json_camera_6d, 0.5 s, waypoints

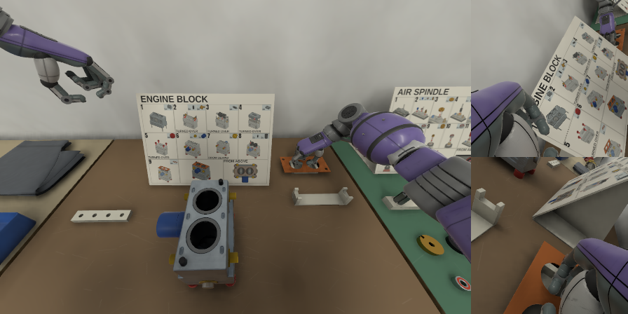R 262 30 608, 1 71 71, -100 1 0, 5, tips 17 32 106, 19 60 108, 6 43 75, -10 40 66. L -323 -128 358, 0 71 70, -70 50 -51, 10, tips 18 -29 106, 18 -65 108, 7 -44 74, -10 -40 66. Base. Head 0 45. Camera 1265, 0 -71 -71
{"right": {"position": [0.262, 0.030, 0.608], "rotation": [0.014, 0.708, -0.706, -1.000, 0.015, -0.005], "gripper": 0.005, "thumb": [0.017, 0.032, 0.106], "index": [0.019, 0.060, 0.108], "middle": [0.006, 0.043, 0.075], "ring": [-0.010, 0.040, 0.066]}, "left": {"position": [-0.323, -0.128, 0.358], "rotation": [0.711, 0.493, -0.501, -0.703, 0.499, -0.506], "gripper": 0.010, "thumb": [0.018, -0.029, 0.106], "index": [0.018, -0.065, 0.108], "middle": [0.007, -0.044, 0.074], "ring": [-0.010, -0.040, 0.066]}, "base": [0.000, 0.000, 0.000], "head": [0.000, 0.785]}

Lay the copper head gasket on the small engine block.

{"right": {"position": [0.262, 0.025, 0.601], "rotation": [0.014, 0.708, -0.706, -1.000, 0.015, -0.005], "gripper": 0.000, "thumb": [0.018, 0.035, 0.105], "index": [0.018, 0.055, 0.106], "middle": [0.006, 0.043, 0.070], "ring": [-0.010, 0.040, 0.063]}, "left": {"position": [-0.323, -0.128, 0.358], "rotation": [0.711, 0.493, -0.501, -0.703, 0.499, -0.507], "gripper": 0.009, "thumb": [0.018, -0.030, 0.105], "index": [0.018, -0.065, 0.108], "middle": [0.007, -0.044, 0.074], "ring": [-0.010, -0.040, 0.066]}, "base": [0.000, 0.000, 0.000], "head": [0.000, 0.783]}
